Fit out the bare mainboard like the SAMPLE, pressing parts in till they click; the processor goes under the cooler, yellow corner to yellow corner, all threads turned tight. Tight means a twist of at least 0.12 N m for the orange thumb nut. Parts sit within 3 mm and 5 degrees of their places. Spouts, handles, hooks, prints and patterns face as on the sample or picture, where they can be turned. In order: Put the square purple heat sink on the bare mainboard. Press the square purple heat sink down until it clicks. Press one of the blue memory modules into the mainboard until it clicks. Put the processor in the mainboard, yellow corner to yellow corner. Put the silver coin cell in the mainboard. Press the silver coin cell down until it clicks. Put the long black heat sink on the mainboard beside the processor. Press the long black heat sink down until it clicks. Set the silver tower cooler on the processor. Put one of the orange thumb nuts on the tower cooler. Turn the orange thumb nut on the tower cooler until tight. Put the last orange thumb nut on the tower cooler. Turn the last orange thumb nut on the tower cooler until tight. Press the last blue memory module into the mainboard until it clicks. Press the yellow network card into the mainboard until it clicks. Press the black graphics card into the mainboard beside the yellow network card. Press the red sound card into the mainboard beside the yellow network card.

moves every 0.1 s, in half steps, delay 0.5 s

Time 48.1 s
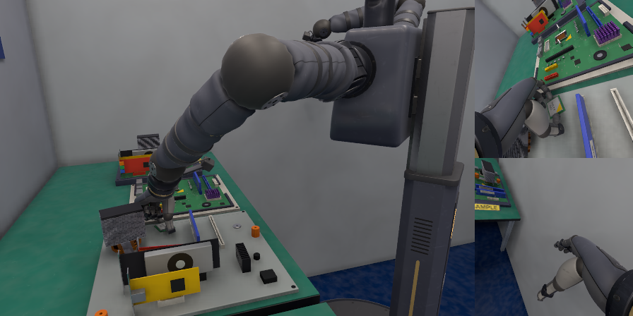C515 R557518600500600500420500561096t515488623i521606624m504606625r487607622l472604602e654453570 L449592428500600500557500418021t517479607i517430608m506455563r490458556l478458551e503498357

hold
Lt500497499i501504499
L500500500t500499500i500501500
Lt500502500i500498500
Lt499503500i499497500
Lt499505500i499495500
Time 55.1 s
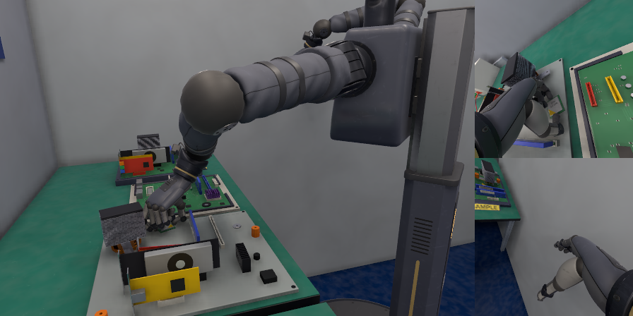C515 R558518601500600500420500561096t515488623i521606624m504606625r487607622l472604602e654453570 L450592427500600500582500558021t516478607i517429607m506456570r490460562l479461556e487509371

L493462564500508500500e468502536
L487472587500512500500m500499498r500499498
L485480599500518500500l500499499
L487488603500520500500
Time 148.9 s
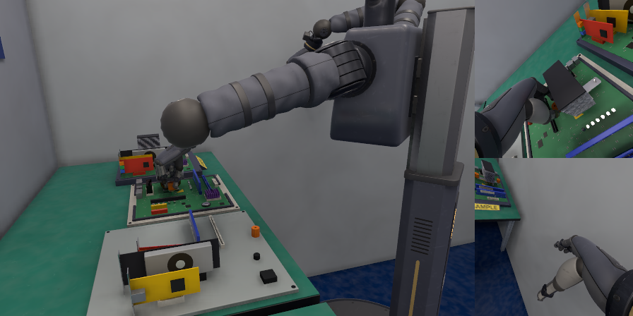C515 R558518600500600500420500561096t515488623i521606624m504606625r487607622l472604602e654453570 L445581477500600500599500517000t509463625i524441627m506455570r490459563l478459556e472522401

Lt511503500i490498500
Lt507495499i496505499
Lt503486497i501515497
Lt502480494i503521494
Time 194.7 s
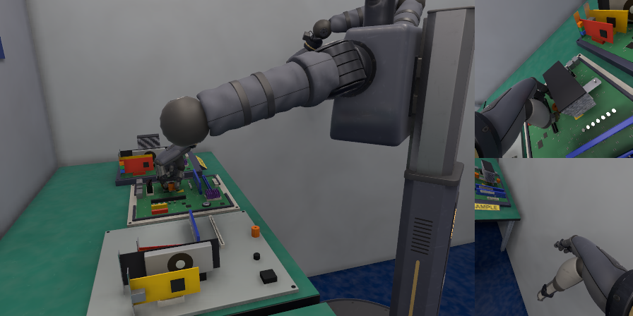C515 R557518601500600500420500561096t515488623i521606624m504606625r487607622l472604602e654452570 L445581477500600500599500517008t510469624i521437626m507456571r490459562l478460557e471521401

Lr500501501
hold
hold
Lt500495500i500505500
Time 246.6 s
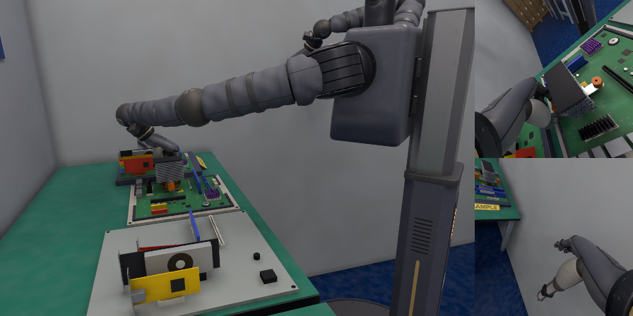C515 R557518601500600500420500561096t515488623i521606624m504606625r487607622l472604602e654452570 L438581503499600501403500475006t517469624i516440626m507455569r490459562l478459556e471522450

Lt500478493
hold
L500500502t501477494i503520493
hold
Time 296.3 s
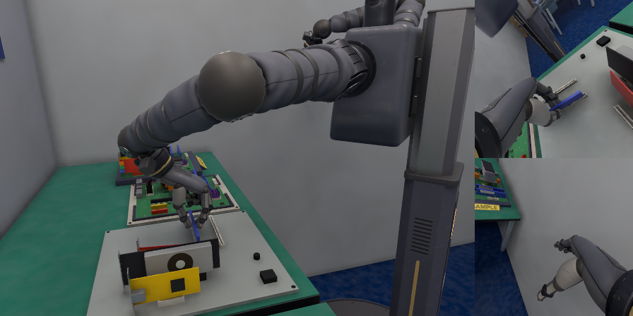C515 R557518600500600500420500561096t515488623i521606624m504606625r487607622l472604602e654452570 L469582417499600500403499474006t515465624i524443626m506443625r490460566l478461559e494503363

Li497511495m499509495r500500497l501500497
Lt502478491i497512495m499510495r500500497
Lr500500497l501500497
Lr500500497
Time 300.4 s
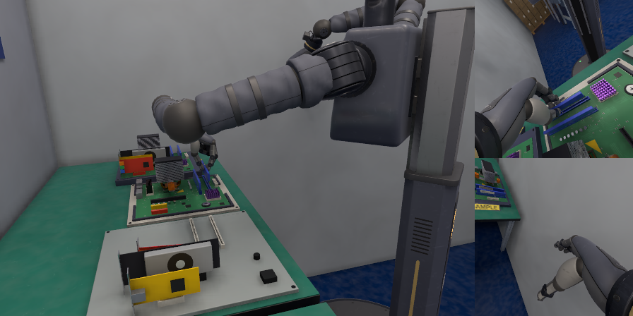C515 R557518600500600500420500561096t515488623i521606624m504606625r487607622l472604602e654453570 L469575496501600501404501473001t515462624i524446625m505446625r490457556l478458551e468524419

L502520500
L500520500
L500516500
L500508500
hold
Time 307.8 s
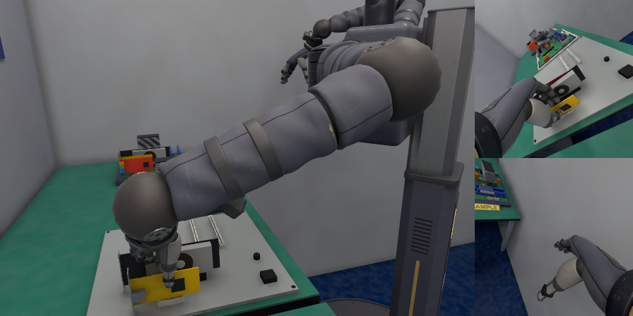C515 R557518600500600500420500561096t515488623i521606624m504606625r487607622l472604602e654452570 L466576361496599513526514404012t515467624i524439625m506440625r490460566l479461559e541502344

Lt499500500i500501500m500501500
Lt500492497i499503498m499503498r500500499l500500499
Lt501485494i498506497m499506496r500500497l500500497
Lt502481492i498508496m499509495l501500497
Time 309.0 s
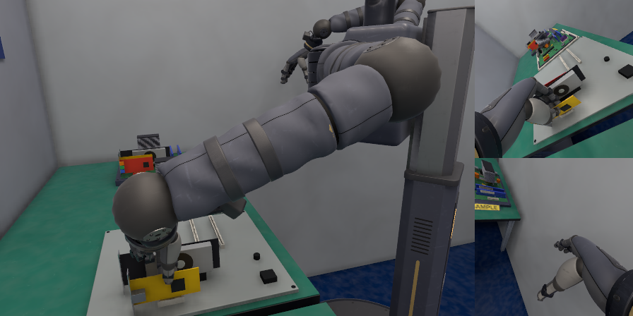C515 R557518600500600500420500561096t515488623i521606624m504606625r487607622l472604602e654452570 L466576361496599513526514404000t515460623i524448625m506448625r490460561l479460555e541502344

L499432510m499509495r499499499l500499498
L497416522
L487418547
L478430575r500498499e494466504
L473452593498500498500
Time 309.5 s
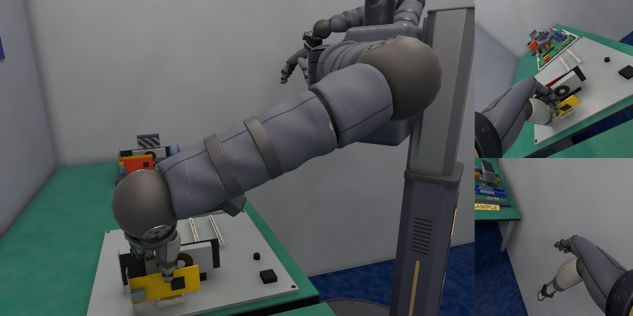C515 R557518600500600500420500561096t515488623i521606624m504606625r487607622l472604602e654452570 L466574361496599513526514404000t515460623i524448625m506448625r490459558l479460553e541501344

L471472603496500498500
L468484606
L470490609498500500500
L470492609498500500500
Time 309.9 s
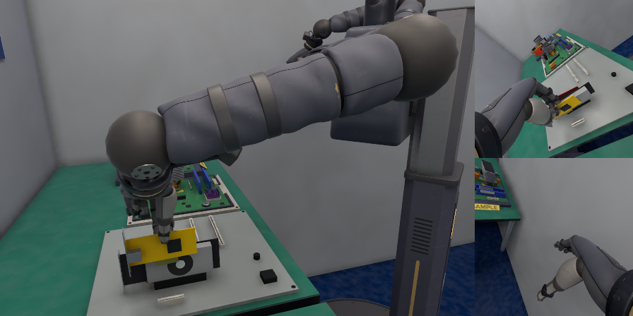C515 R558518600500600500420500561096t515488623i521606624m504606625r487607622l472604602e654452570 L464558367496599513526514404000t515460623i524448625m506448625r490459557l478459551e544495344

L470492607498500500500
L470492607498500500500
L470492609498500500500
L470490609498500502500
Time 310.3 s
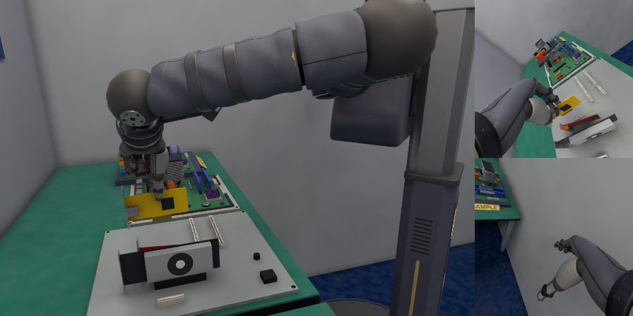C515 R557518600500600500420500561096t515488623i521606624m504606625r487607622l472604602e654452569 L458550389497599511526511404000t515460623i524448625m506448625r490457556l478459551e538490345

L468492606496498502500
L470498607
L470510605498500500500
L473536595498500500500
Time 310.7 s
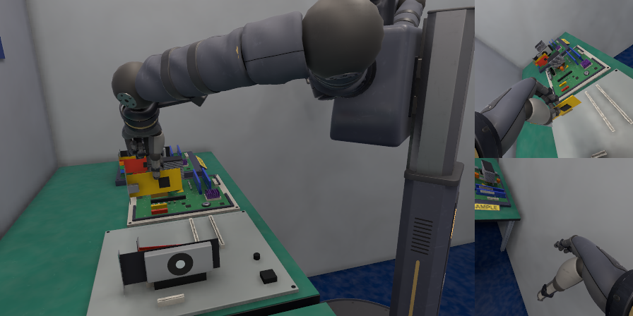C515 R557518600500600500420500561096t515488623i521606624m504606625r487607622l472604602e654452569 L452549413498600508526509404000t515460623i524448625m506448625r490457556l478459551e524489348

L478560579
L487574549
L495578522
L498562504
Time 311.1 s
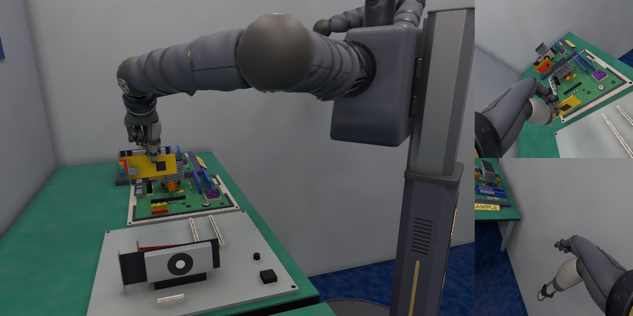C515 R557518600500600500420500561096t515488623i521606624m504606625r487607622l472604602e654452569 L445547437497600506526506404000t515460623i524448625m506448625r490457556l478459551e506494355

L500540498
L500518498
L502506500
hold
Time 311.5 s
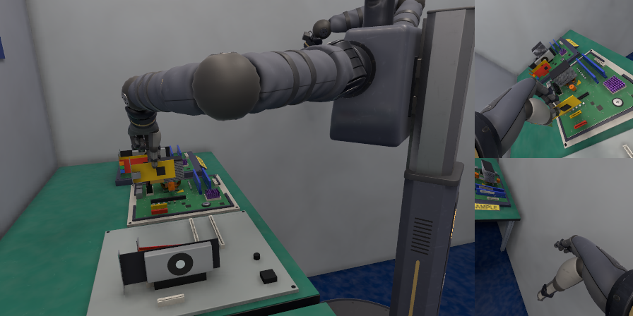C515 R557518601500600500420500561096t515488623i521606624m504606625r487607622l472604602e654452569 L440559454498600505526505404000t515460623i524448625m506448625r490457556l478459551e492504365

hold
hold
hold
hold
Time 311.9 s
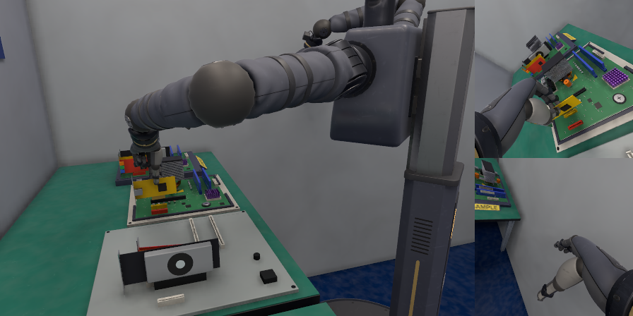C515 R557518600500600500420500561096t515488623i521606624m504606625r487607622l472604602e654452569 L440569455498600505526505404000t515460623i524448625m506448625r490457556l478459551e491506366

L500506500504502502500
L500514498508502504500
L500514498506500504500
L500512498
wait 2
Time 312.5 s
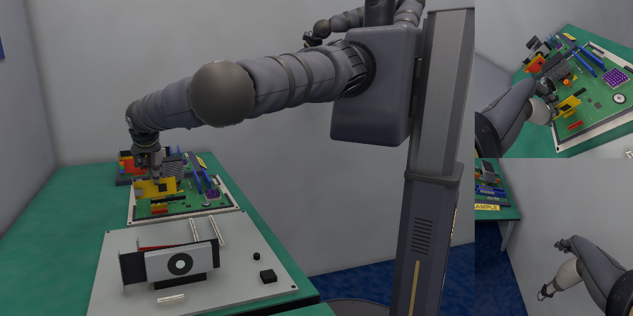C515 R557518600500600500420500561096t515488623i521606624m504606625r487607622l472604602e654452570 L440569455498600505526505404000t515460623i524448625m506448625r490457556l478459551e491506366

hold
hold
hold
hold
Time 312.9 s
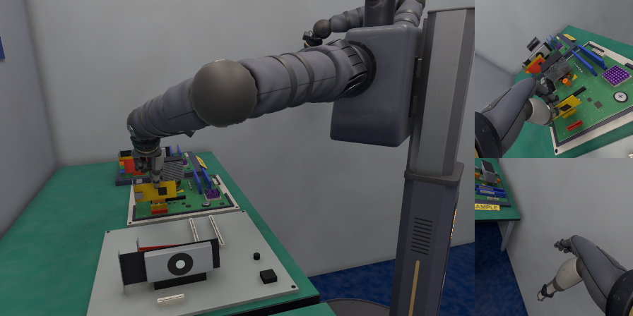C515 R557518600500600500420500561096t515488623i521606624m504606625r487607622l472604602e654452570 L440572455495600508525509404000t515460623i524448625m506448625r490457556l478459551e491506366

hold
L500506502
L502512502
L502514502
L502512500
L500508500
hold
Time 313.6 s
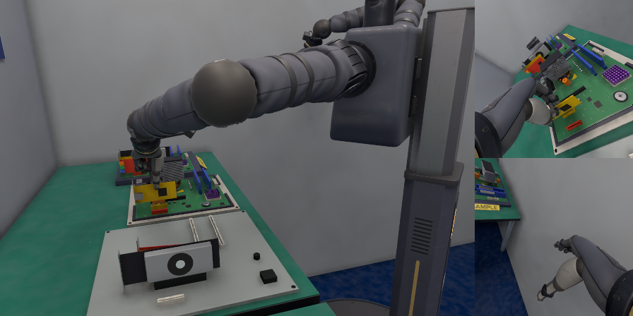C515 R557518600500600500420500561096t515488623i521606624m504606625r487607622l472604602e654452570 L440572455495600508525509404000t515460623i524448625m506448625r490457556l478459551e491506366

hold
L500508500t502480492i497511496m499511494
L500514500t504471485i496515493m499516490
L502520498t504470484
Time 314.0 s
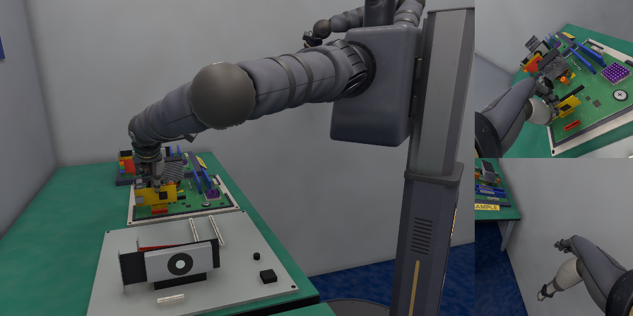C515 R557518600500600500420500561096t515488623i521606624m504606625r487607622l472604602e654452570 L440575455495600508525509404000t515460623i524448625m506448625r490457556l478459551e491507366

L502524498i495515492m500516490
L500524496m499515491
Lt504469484i495514493m499514492
L500522498
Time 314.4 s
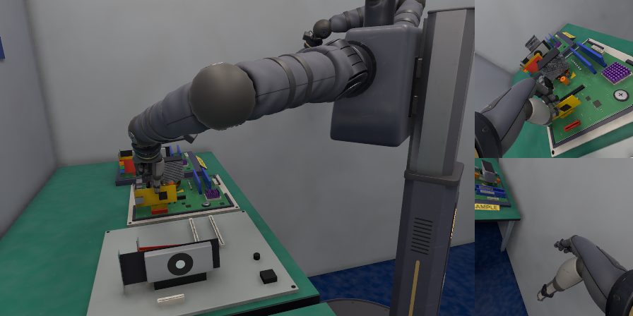C515 R558518600500600500420500561096t515488623i521606624m504606625r487607622l472604602e654452570 L440576455495599509525510404000t515459623i524449625m504448625r490457556l478459551e491507366

hold
Lt503477489i495511495m500512494
L502512498498502498500t501492497i497503498m500504498
L500504498t500501500i499499500m500499500
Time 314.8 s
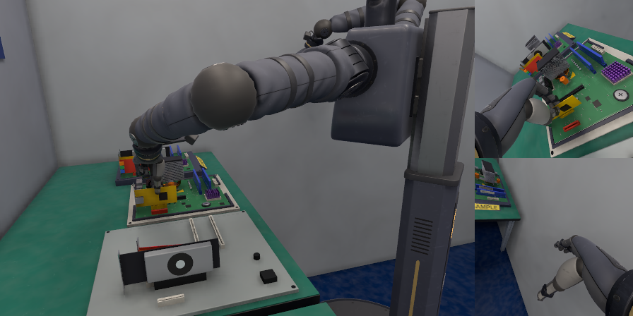C515 R558518600500600500420500561096t515488623i521606624m504606625r487607622l472604602e654452570 L440576455494599509525510404000t515459623i522449624m506449624r490457556l478459551e491507367

L500502498t500502500i500498500m500498500
Lt500503500i501497500m501497500
hold
Li500498500m500498500
Li500497500m500498500r500501502l500501501
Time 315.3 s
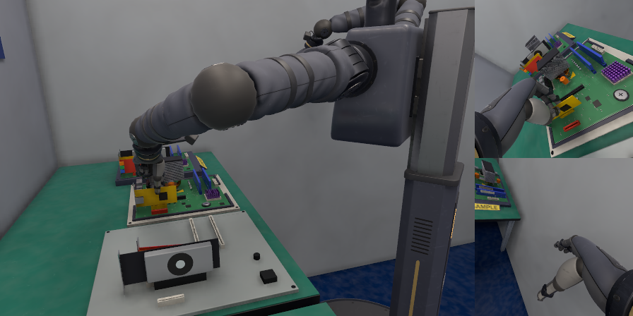C515 R558518600500600500420500561096t515488623i521606624m504606625r487607622l472604602e654452570 L440576455494599509525510404000t515460623i525449624m504448624r490457556l478459551e491507366

Lt500501501i499497501m501497501r500503503l500501503
L500496500t500505501i499493501m501493501r500502506l501502506
L502476494t500512501i499488501m501488501r500501505
L505458484i499490500
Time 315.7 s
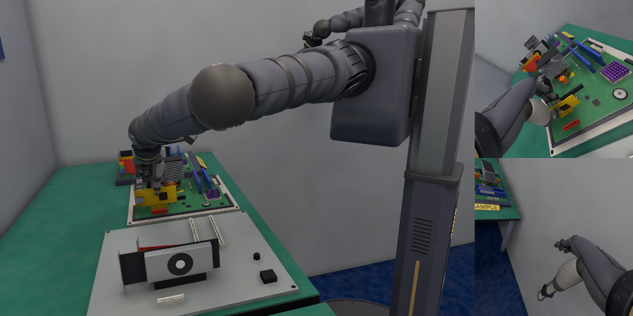C515 R557518600500600500420500561096t515488623i521606624m504606625r487607622l472604602e654453569 L440576455495600508525509404003t515463623i526445624m505445624r490457556l478459551e491507366

L516458455m500494500r500500502l500500503
L526468421r500500502l500500502
L531478404502500500500r500500502l500500502
L533486398r500500502e574446458
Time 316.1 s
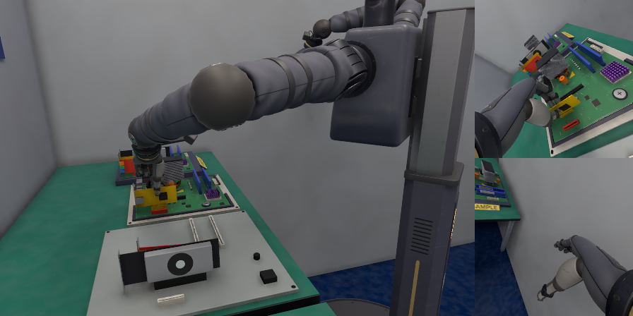C515 R557518600500600500420500561096t515488623i521606624m504606625r487607622l472604602e654452569 L440576455495600508525509404009t515465624i525441625m506441625r490459560l478460554e491507366

L534492396502500498500e576462462
L533494398
L532494396502500498500
L534494396502500498500
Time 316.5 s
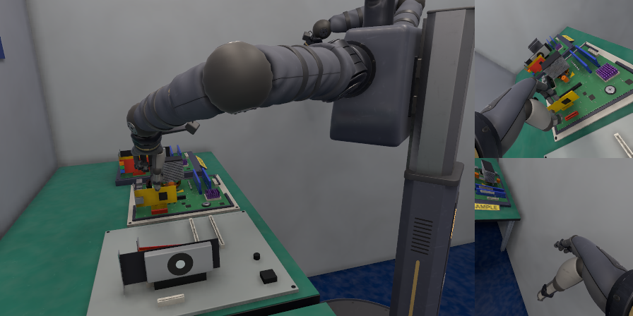C515 R557518601500600500420500561096t515488623i521606624m504606625r487607622l472604602e654452570 L443568445495600508525509404029t515475624i524431625m506431626r490459564l478461558e498499360

L534494396502500498500
L534494396
L534494396502500498500e563512485
L533496398e559518487
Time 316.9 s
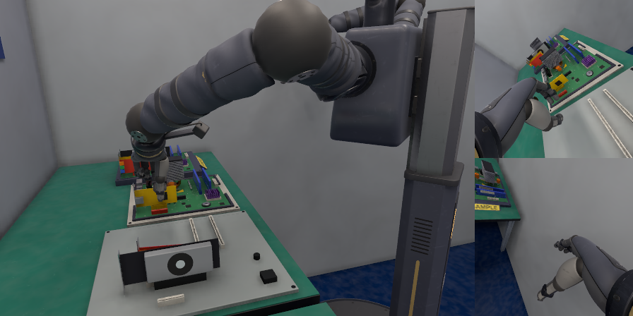C515 R557518600500600500420500561096t515488623i521606624m504606625r487607622l472604602e654452570 L450565422495599510525511404030t514476624i524431625m506431625r490459566l478461559e515489351

L529496405e551524491
L526500417e536524494
L517514447e518518497
L507524476e502514498
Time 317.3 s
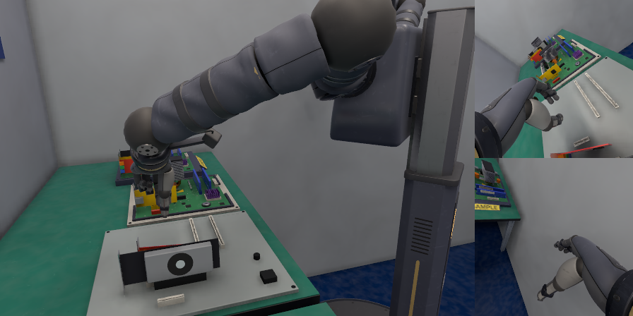C515 R558518600500600500420500561096t515488623i521606624m504606625r487607622l472604602e654452570 L458564399495599512525513404030t514476624i524431625m506431625r490459566l478461559e531487347

L500516494
hold
L500500500500500500500
hold
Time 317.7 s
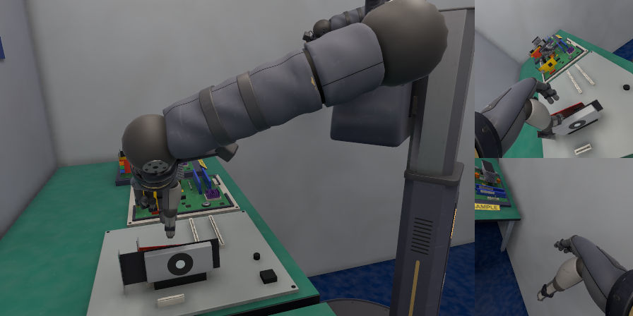C515 R558518600500600500420500561096t515488623i521606624m504606625r487607622l472604602e654453570 L465563378496599514526514404030t514476624i524431625m506431625r490459566l478461559e542492344

hold
hold
hold
L500512500
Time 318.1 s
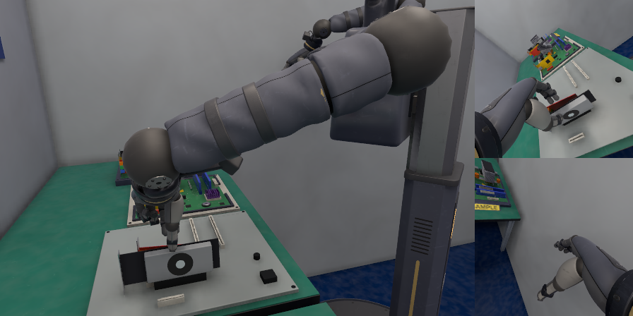C515 R557518600500600500420500561096t515488623i521606624m504606625r487607622l472604602e654452570 L466567375496599513526514404030t514476624i524431625m506431625r490459566l478461559e543494344

L500522500
L498526498502500500500
L498526498
L500524500
L502516500
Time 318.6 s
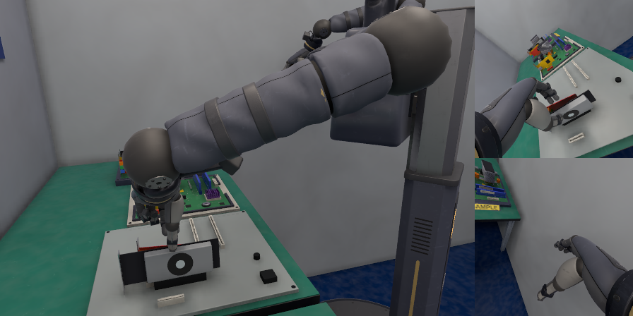C515 R557518600500600500420500561096t515488623i521606624m504606625r487607622l472604602e654452570 L466567375496599513526514404030t514476624i524431625m506431625r490459566l478461559e543494344

L500508500
hold
hold
hold
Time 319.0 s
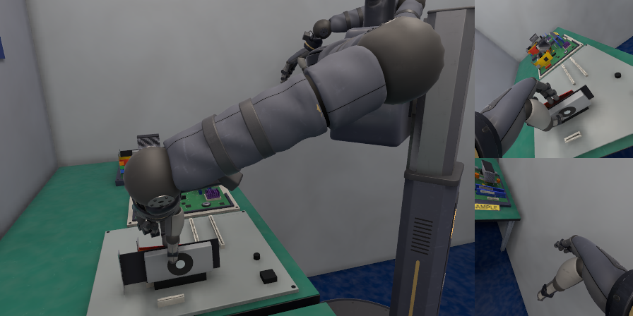C515 R557518600500600500420500561096t515488623i521606624m504606625r487607622l472604602e654452570 L465573375496599514526515404030t514476624i524431625m506431625r490459566l478461559e541496344

Lt501495500i500505500m500505500
hold
Lt500495500i500505500m500505500
Lt500496500i500505500m500505500
Lt500496500i500505500m500505500
Lt500496500i500505500m500506500
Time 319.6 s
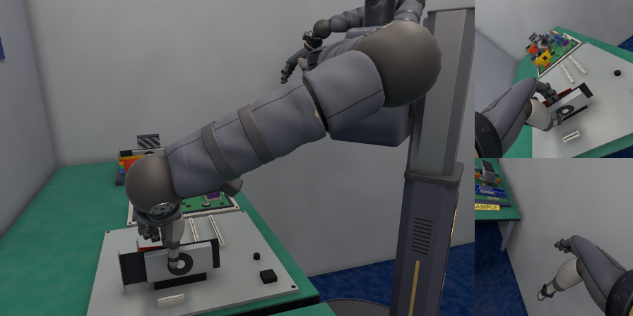C515 R557518600500600500420500561096t515488623i521606624m504606625r487607622l472604602e654452570 L465574375496599514526515404030t514476624i524431625m506431625r490459566l478461559e541497344

Lt500497499i499502499m500502499
Lt501489496i499505498m500505497r500500498l501500499
Lt502480493i498508497m500508495r500500497l501500497
Lt502479492i498510496m500509495r500500497
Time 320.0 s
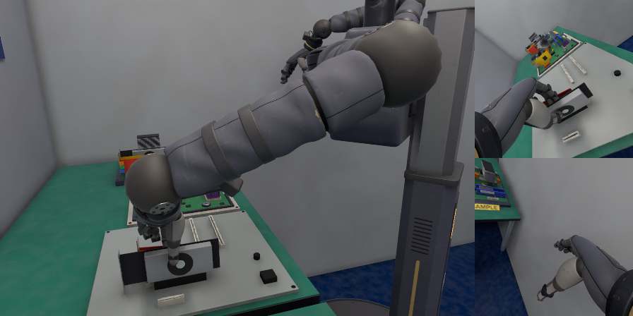C515 R557518600500600500420500561096t515488623i521606624m504606625r487607622l472604602e654452570 L465574375496599514526515404017t515470624i524437625m506437626r490459566l478461559e541497344

Lm499510496r500500497l501500497
Lt502480493r500500497
Li499510497r500500497l500499498
Lr500500497l500500498
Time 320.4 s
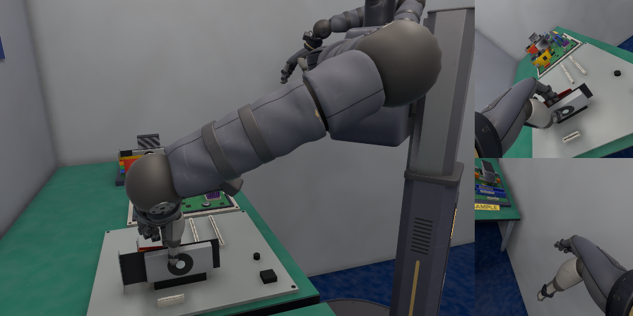C515 R557518600500600500420500561096t515488623i521606624m504606625r487607622l472604602e654452570 L465574375496599514526515404014t515469624i524440625m506440625r490459565l479461559e541497344

hold
L502488500r500499497l500499498
L502468500
L500442500
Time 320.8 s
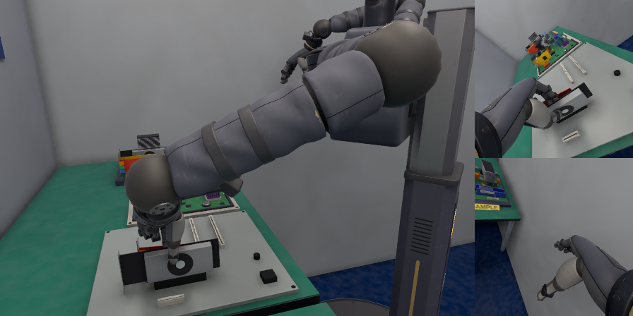C515 R557518600500600500420500561096t515488623i521606624m504606625r487607622l472604602e654452570 L465574375496599514526514404012t515467624i523440625m506440625r490460561l479461555e541497344

L500418500r499499499l500499499
L500402506e520464503
L497396516496500500500e516458505
L494400536492500498500e504454508
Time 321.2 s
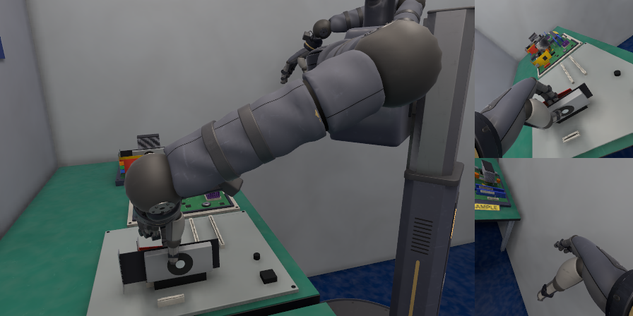C515 R557518600500600500420500561096t515488623i521606624m504606625r487607622l472604602e654452570 L465574375496599514525515404012t515467624i524440625m506440625r490459558l479460553e541497344

L487412559486500495500e487450511
L482432581482500493500
L477456599480500495500
L474476607482500495500
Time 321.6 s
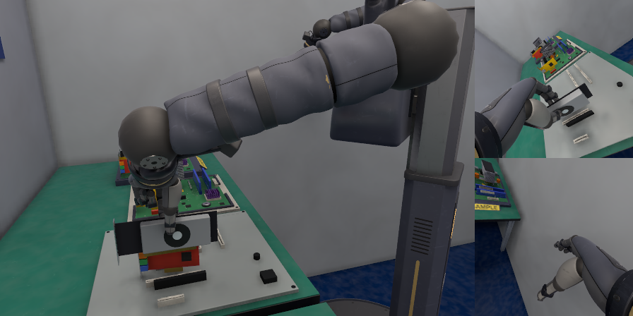C515 R557518600500600500420500561096t515488623i521606624m504606625r487607622l472604602e654452570 L465557375496599514526514404012t515467624i524440625m506440625r490458556l478459551e545491344

L474486609486498495500
L474490607492498498500
L474492607496500500500
L474490607e421512522
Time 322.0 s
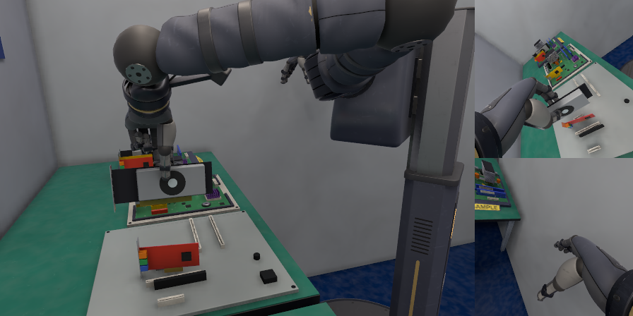C515 R557518600500600500420500561096t515488623i521606624m504606625r487607622l472604602e654453569 L463538387499600503526503403012t515467624i524440625m506440625r490458556l478459551e542480347

L476490607504500502500
L476490605508500502500
L476490605514500505500
L475498603518500505500
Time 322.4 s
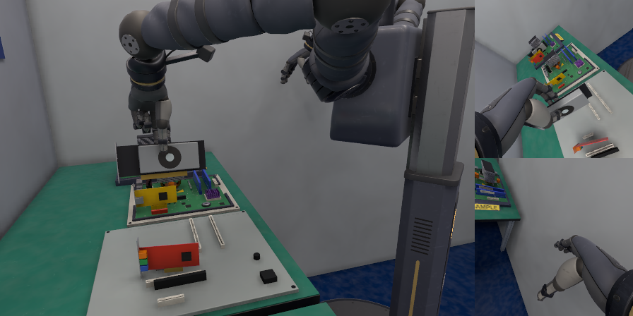C515 R557518600500600500420500561096t515488623i521606624m504606625r487607622l472604602e654452569 L457534410503600492526491404012t515467624i524440625m506440625r490458556l478459551e527476351

L477508601520500505500
L479530591520498507500
L482558575520498507500
L489582554516500505500
